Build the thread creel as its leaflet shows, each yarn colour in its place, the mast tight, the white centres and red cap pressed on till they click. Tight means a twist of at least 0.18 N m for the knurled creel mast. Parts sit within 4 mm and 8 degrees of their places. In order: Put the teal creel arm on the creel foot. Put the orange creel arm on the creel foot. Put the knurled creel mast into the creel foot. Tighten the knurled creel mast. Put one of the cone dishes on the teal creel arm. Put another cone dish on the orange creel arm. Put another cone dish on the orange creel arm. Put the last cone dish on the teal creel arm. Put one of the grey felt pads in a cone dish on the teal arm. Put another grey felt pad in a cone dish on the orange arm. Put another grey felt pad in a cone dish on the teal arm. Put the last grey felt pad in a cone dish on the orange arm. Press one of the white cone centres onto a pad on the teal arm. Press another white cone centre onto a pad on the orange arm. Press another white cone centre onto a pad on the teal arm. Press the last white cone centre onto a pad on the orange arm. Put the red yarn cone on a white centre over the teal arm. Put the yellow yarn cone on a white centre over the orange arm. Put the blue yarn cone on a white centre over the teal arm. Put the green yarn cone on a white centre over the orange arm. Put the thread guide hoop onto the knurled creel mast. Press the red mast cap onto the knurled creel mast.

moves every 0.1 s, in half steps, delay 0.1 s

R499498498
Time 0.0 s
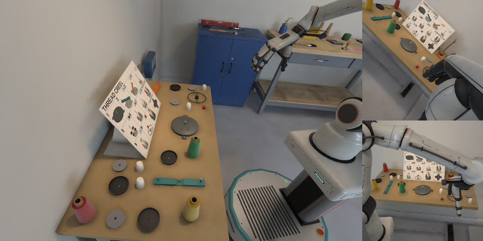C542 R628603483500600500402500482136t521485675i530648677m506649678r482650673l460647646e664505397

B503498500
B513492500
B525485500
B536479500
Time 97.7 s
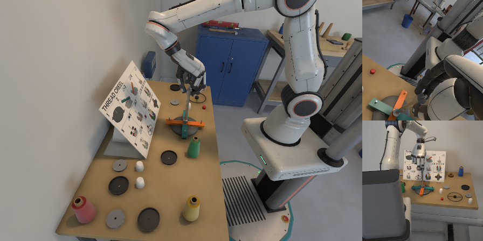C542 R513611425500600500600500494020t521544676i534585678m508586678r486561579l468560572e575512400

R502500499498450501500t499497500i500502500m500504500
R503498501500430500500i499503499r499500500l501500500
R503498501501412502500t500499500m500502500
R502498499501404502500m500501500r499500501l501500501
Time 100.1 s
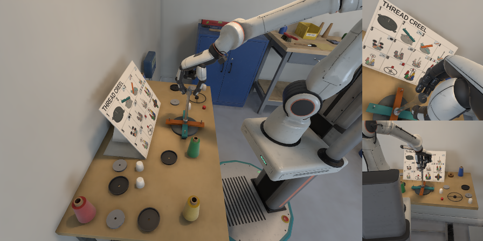C542 R514610425501600500404501529029t521541677i534592678m509592678r486557593l470555584e634503382

R501498502499470503500
R501498502498466501500
R499500503500460500500
R499500503500458500500
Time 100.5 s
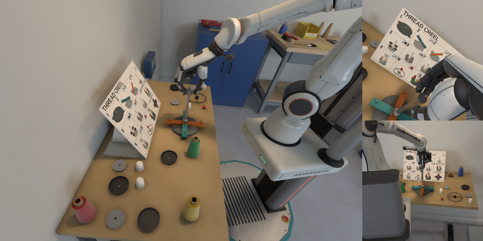C542 R514610425500600500400500504029t521541677i534592678m509592678r486557593l470555584e630502382

R501500502498458501500
R501500502498454501500
R501500502499440498500
R501500502499428498500
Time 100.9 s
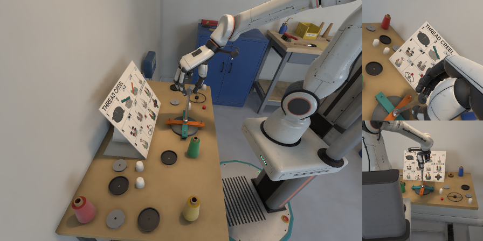C542 R514610425499600500403499474029t521541677i534592678m509592678r486557593l470555584e623501386

R499502503499420498500
R499502503499412498500
R501502502498406496500
R501502502498406496500
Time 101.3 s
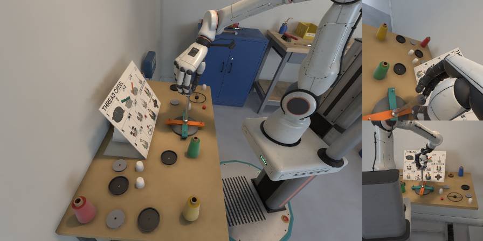C542 R514610425498600501442500418029t522541677i534592678m509592678r486557593l470555584e608502397

R501502502498422496500
R501502502499442494500
R503502501499466494500
R502502499500486496500
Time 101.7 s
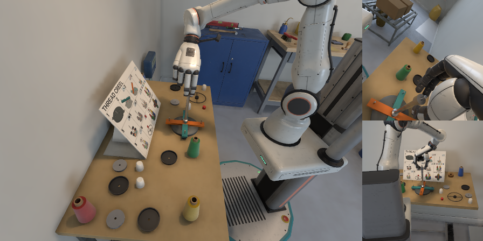C542 R514610425498600500492500400029t521541677i534592678m509592678r486557593l470555584e593506406

R503500501
hold
Rt500503500i500499500m500498500
R502500499500504500500t500506500i500496500m500494500
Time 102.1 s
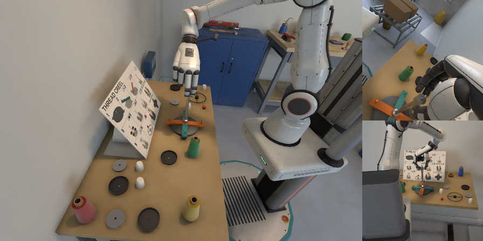C542 R514610425500600500495500400029t522541677i534592678m509592678r486557593l470555584e591507407

R502500499500508500500t500506500i500496500
R502498499500510500500t500506500i500495500m500494500
R502498499500512500500t500500499i500495500m500498499
R502498499500524500500i500495500m500499499
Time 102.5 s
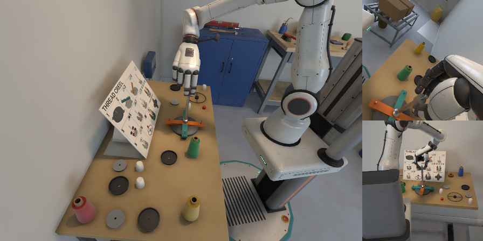C542 R514610425500600500490500400020t521545678i534587678m509587679r486557593l470555584e592507406

R502500499500538500500t500503499i500500499m500498499
R503498501501560502500t501513497i499498499m499494498r500500499l500500499
R504498500501582502500t502523494i499493497m499490496r500500496l500501497
R504498498501592502500t503530490i498487496m499486494l501501496
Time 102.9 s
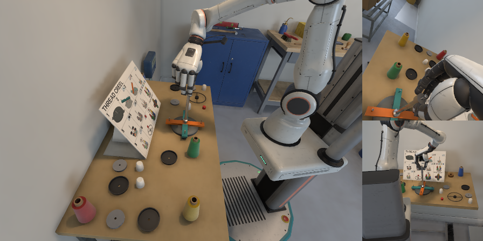C542 R514611426501600499454500411017t521547677i534585678m509585678r486557593l470555584e598504403

R503498496502594504500r500500496l501501496
R503498496502586504500r500500496l501501497
R503498496502576504500r500500496l501501497
R503498496504566503500r500501496l500501497
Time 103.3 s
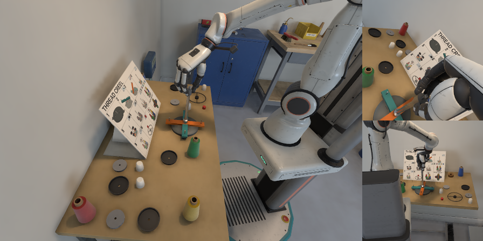C542 R514610425501600498409500459015t520548676i534584678m509585678r486557587l470557579e615501391

R503498496504554503500r500501496l500501497
R501498497503544501500
R502498499503540501500t504527491r499501496l500501497
R502498499503538501500
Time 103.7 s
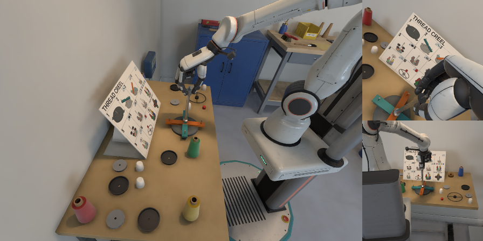C542 R514610425500600499400500494015t520548676i534584678m509585678r486558583l470558575e626502384

R502498499503536501500
R501498497502534499500r500502499l500501499
R502498499502532499500
R502498499502532499500
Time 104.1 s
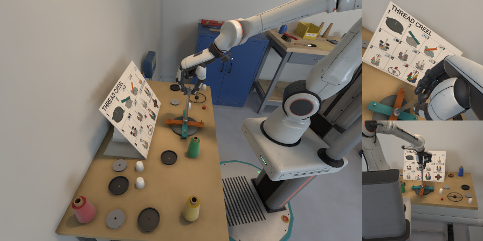C542 R514610425500600499403500525015t521548676i534585678m509585678r486560580l469560573e632503382

R501498497502532499500i497487496m499485494r499502499
R501498497500530500500
R502498499500530500500
R502498499502534499500
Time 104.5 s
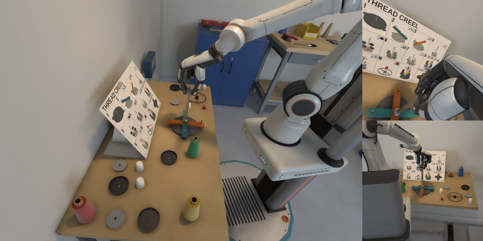C542 R514610425500600499412500547015t521549676i533585678m508585678r485561580l469560573e635503383

R502498499502536499500
R502498499502538499500i498486495
R500498500501540497500
R500498500501542497500
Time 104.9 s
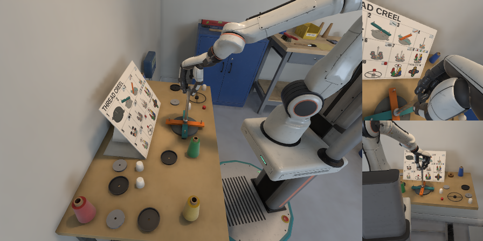C542 R514610425499600499428500570015t521549677i534585678m508585678r485561579l469560573e635503385

R500498500501558497500
R500498500502574499500
R500498500501586497500
R500498500499590498500
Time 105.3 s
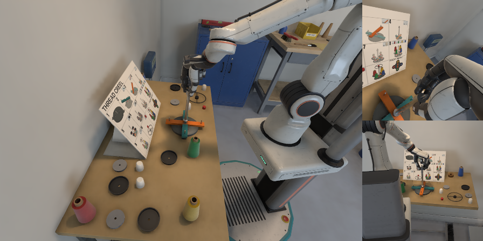C542 R514611425499600500470500595015t522548677i534585678m508585678r485561579l469560573e626502389

R498498501499594498500
R500498500498596496500
R500498500498594496500
R501498502498594496500
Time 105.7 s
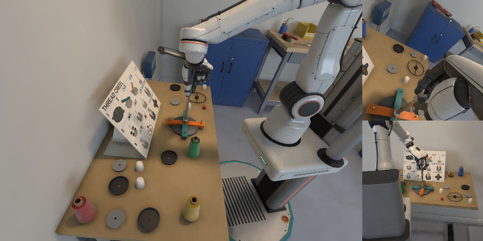C542 R514611424498600500540500592015t522548677i534585678m508584678r485561579l469560573e603502390

R501498502498594496500
R501498502497594499500
R503498501497594499500
R503498501497592499500
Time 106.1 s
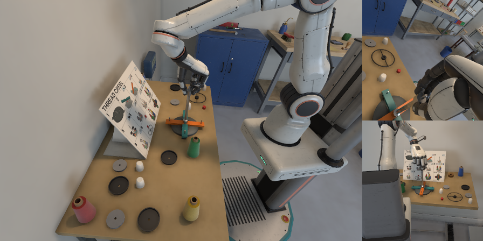C542 R513611425499600501590500543015t522548677i534585678m508584678r485561579l469560573e584508393

R503498501497580499500
R503498501496562502500
R503498501496536502500
Rt501527491i497486495m500487494
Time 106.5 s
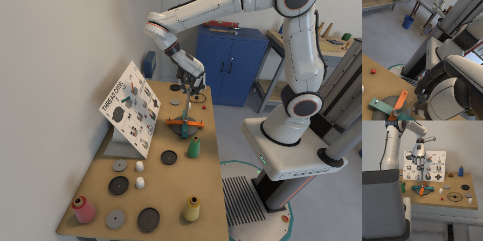C542 R513611425500600501600500493015t522548677i534585678m508584678r485561579l469560573e575512399

hold
hold
R504498498500496500500t501516495i498491497m500492497
R504498500500492500500t500503499i500499499m500499499
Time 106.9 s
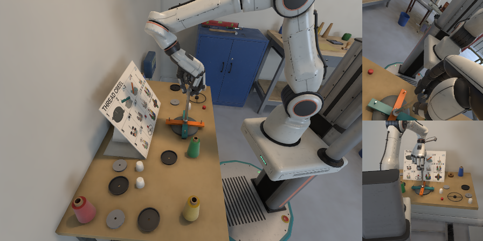C542 R513611425500600500599500488015t522548677i534584678m509584678r485561579l469560573e575513400

R504498500500488500500t500499500i500501500m500501500
R504498498500482500500t500499500i500502500m500502500
R502498499500468500500t500499500i500502500m500502500
R502498499500452500500t499499500i500503500m500503500
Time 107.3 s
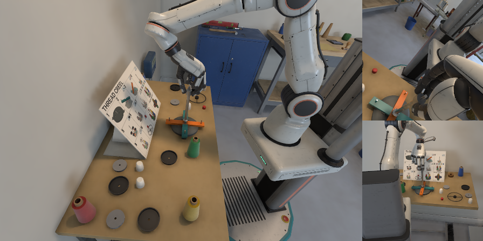C542 R514611425500600500600500500020t523545677i534586678m509586678r485561579l469560573e576512399

R504498498501432502500t499495499i500506500m500507500r500498503l501498503
R504498498501414502500t499495499i500504500m500505500r501496505l500498504
R504496498500408500500t499497499i499502500r500497509l501497508
R502496499502408499500r500500506l500499505
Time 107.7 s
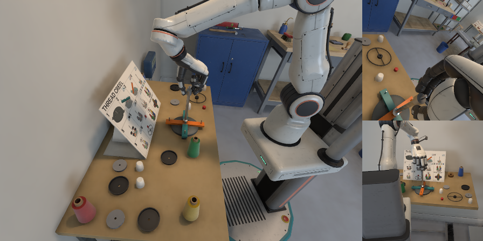C542 R514611425499600499585501552030t522540676i534592678m509592678r486558584l469558576e583508394

R502498499503406501500t500501500r500500504l500501504
R502498499501406502500r500500503l501500502
R504496498501406502500r500500503l501500502
R503496501501406502500r500500503
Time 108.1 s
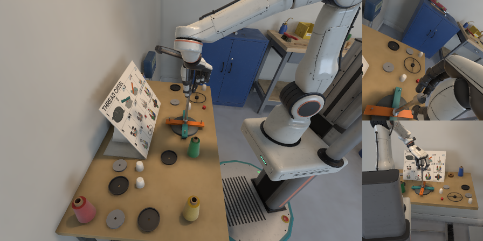C542 R514611425501600499531501595029t521541676i533592678m509592678r486558590l469557582e600503390

R503498501501406502500r500500503l500499502
R504498500502410504500r500499502
R504496498500418504500l501499501
R502496499500426504500l501499501
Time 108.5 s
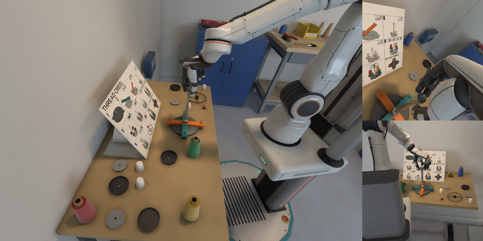C542 R514611425501600499462501593029t521541676i533592678m509592678r486557593l469556584e622501389

R501498502499436503500
R503498501499450503500
R501496502500462504500
R501496502500466504500
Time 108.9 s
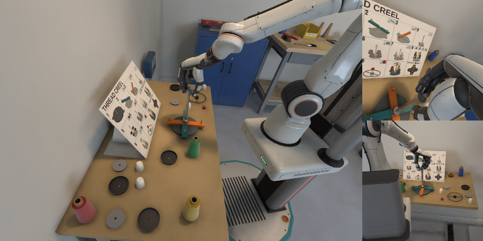C542 R514611425501600499426501567029t521541676i533592678m509592678r486557594l470555585e633503386

R501498502499468503500
R501498502500468500500
R501498502500468500500
R501498502499470503500
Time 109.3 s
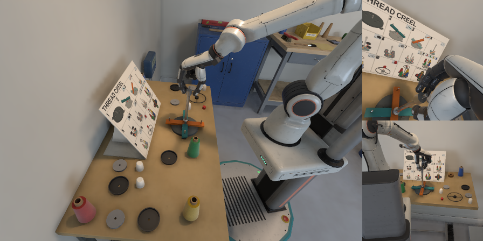C542 R515610425501600500411501546029t521541676i533592678m509592678r486557594l470555585e635503384

R501500502499470503500
R501500502498470501500
R498500501498470501500
R498498501498470501500
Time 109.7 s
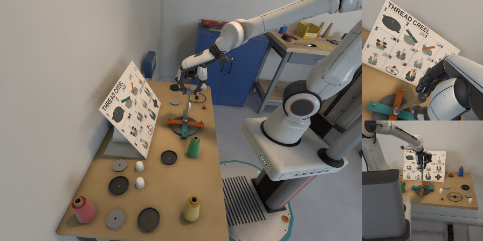C542 R515610425500600500403500524029t521541676i533592678m509592678r486557594l470555585e634503382

R500498500498468501500
R501498502498462501500
R501500502498458501500
R498500501498458501500
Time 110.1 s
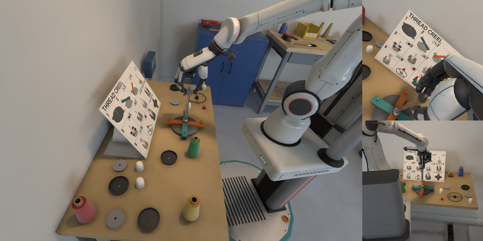C542 R515610425499600501400500497029t521541676i533592678m509592678r486557594l470555585e629502383

R498500501497454499500
R498498501499442498500
R501500502499430498500
R501500502497434499500
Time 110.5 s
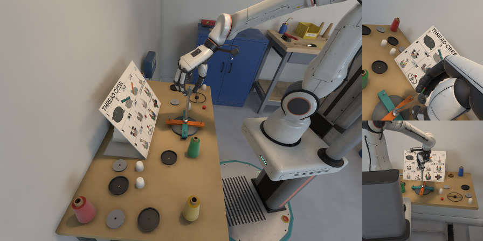C542 R514610425499600501410500457029t521541676i533592678m509592678r486557594l470555585e620501388

R499502503497444499500
R501500502496464497500
hold
R502500499499500498500
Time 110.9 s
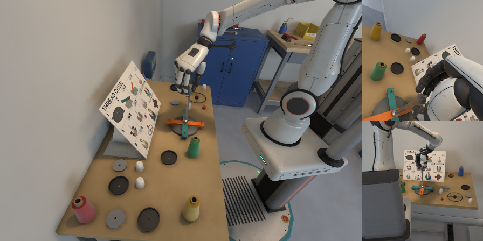C542 R514610425499600500430499429029t521541676i533592678m509592678r486557594l470555585e609502396

hold
hold
R500500500499504498500i500499500m500497499
R500500500499508498500t500504500i500496500m500494499
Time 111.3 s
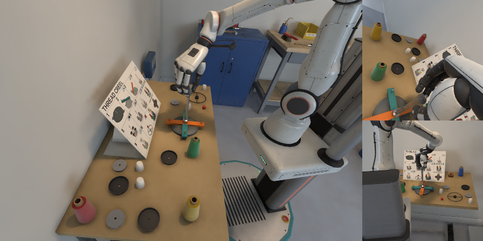C542 R514610425499600500429499429029t521541676i533592678m509592678r486557594l470555585e609502396

R500498500500510500500i500496500
R502498499501514502500i500496500m500496500
R502498499501526502500t500503500i500496500m500496500
R502498499500540500500t500503500i500496500m500501500
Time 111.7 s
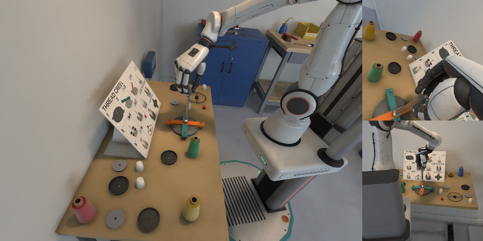C542 R514610425500600500422499437021t521544676i533587678m509587678r486557594l470555585e610502395

R502500499500554500500t500499500i500495500
R504500498503562501500t501504499i500498499m500496499
R504498498503562501500t502515495i499494497m500491497r500501496l500501497
R502498499503554501500t503524492i498490496m500486495r500500496l501501496
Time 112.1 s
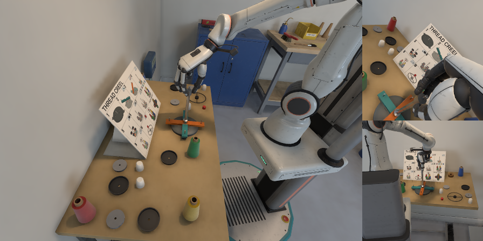C542 R514610425500600499404500473018t521546676i534584678m509587678r486557594l470555585e620501388

R500498500503544501500t502524492i497488496m499485494r500500496
R502498499503536501500r500500496l501501496
R503498501503534501500r500500496
R503498501503536501500r500501496l501501497
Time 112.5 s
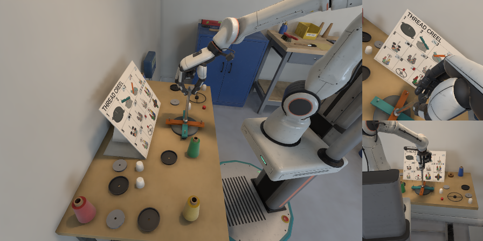C542 R514611425500600499400500506015t522548676i533584678m508586678r486557588l470557579e628502383

R501498502500534500500r500501496l500501497
R501498502500532500500
R503498501502530499500r500501496l500501497
R503498501502530499500
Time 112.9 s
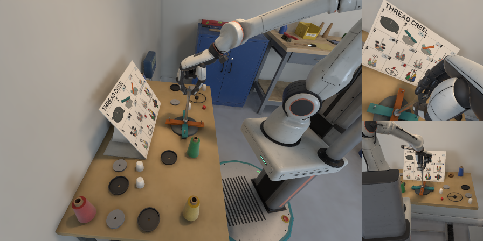C542 R514611425500600498404500529015t522548676i533584678m508586678r486558584l470558576e633503382

R503498501502530499500t500522492r499501497l500501497
R503498501502530499500
R503498501502532499500r499502499
R503498501501536497500
